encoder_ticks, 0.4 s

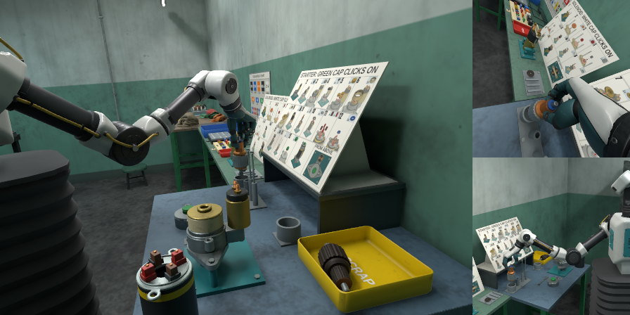R joints 49 -11 73 2 -85 -16, 656 -105 159, 0 0 -100, 93 37 0, 19, tips 15 31 124, 24 66 125, 5 63 125, -10 43 56, -22 42 51. Torso joints 346. Base. Camera 56 -832 361, 60 75 -25, 77 -64 -7
2608,1922,2883,2070,1077,1871,19,15,31,124,24,66,125,5,63,125,-10,43,56,-22,42,51,346,0,0,2048

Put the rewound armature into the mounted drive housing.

2666,1919,2904,2071,1000,1885,4,19,61,111,21,49,119,5,49,118,-10,42,56,-22,42,51,346,0,0,2048
